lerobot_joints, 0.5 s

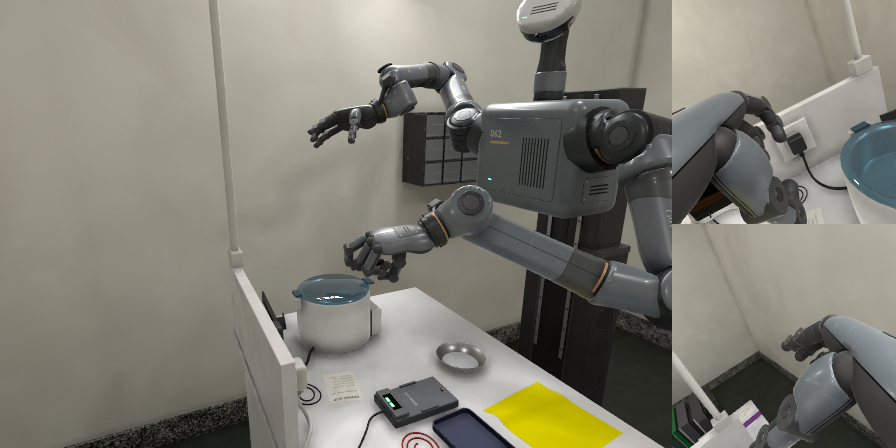R joints 61 137 -40 144 -108 43 -46, 475 -275 438, 71 40 -59, 55 -83 9, 96, tips 17 -13 122, 29 106 124, 6 107 125, -18 107 121. L joints 12 35 -35 127 3 -58 56, 556 73 198, 34 -32 -88, -92 7 -38, 25, tips 17 -17 108, 27 -75 109, 6 -44 75, -13 -40 67. Torso joints 691. Camera 879 698 484, -38 -89 -25, -92 39 -2
{"right_j1.pos": 60.9, "right_j2.pos": 137.5, "right_j3.pos": -40.2, "right_j4.pos": 143.5, "right_j5.pos": -108.3, "right_j6.pos": 43.2, "right_j7.pos": -45.5, "right_grip.pos": 100, "right_thumb_x.pos": 16.8, "right_thumb_y.pos": -12.7, "right_thumb_z.pos": 121.9, "right_index_x.pos": 29.1, "right_index_y.pos": 105.9, "right_index_z.pos": 123.5, "right_middle_x.pos": 5.6, "right_middle_y.pos": 107.0, "right_middle_z.pos": 124.6, "right_ring_x.pos": -18.0, "right_ring_y.pos": 106.8, "right_ring_z.pos": 121.1, "left_j1.pos": 11.6, "left_j2.pos": 35.2, "left_j3.pos": -35.1, "left_j4.pos": 126.7, "left_j5.pos": 3.1, "left_j6.pos": -58.3, "left_j7.pos": 55.9, "left_grip.pos": 26, "left_thumb_x.pos": 17.3, "left_thumb_y.pos": -17.4, "left_thumb_z.pos": 107.7, "left_index_x.pos": 26.5, "left_index_y.pos": -74.6, "left_index_z.pos": 109.0, "left_middle_x.pos": 5.6, "left_middle_y.pos": -43.9, "left_middle_z.pos": 75.0, "left_ring_x.pos": -13.1, "left_ring_y.pos": -40.2, "left_ring_z.pos": 67.0, "t1.pos": 690.9}

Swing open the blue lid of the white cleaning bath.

{"right_j1.pos": 61.0, "right_j2.pos": 137.6, "right_j3.pos": -40.2, "right_j4.pos": 143.5, "right_j5.pos": -108.1, "right_j6.pos": 43.1, "right_j7.pos": -45.7, "right_grip.pos": 100, "right_thumb_x.pos": 16.8, "right_thumb_y.pos": -12.7, "right_thumb_z.pos": 121.9, "right_index_x.pos": 29.1, "right_index_y.pos": 105.9, "right_index_z.pos": 123.5, "right_middle_x.pos": 5.6, "right_middle_y.pos": 107.0, "right_middle_z.pos": 124.6, "right_ring_x.pos": -18.0, "right_ring_y.pos": 106.8, "right_ring_z.pos": 121.1, "left_j1.pos": 10.0, "left_j2.pos": 30.1, "left_j3.pos": -51.8, "left_j4.pos": 125.8, "left_j5.pos": -18.7, "left_j6.pos": -53.5, "left_j7.pos": 53.9, "left_grip.pos": 27, "left_thumb_x.pos": 16.7, "left_thumb_y.pos": -17.6, "left_thumb_z.pos": 107.4, "left_index_x.pos": 26.2, "left_index_y.pos": -74.7, "left_index_z.pos": 109.0, "left_middle_x.pos": 5.6, "left_middle_y.pos": -43.9, "left_middle_z.pos": 75.1, "left_ring_x.pos": -13.1, "left_ring_y.pos": -40.2, "left_ring_z.pos": 67.1, "t1.pos": 690.2}
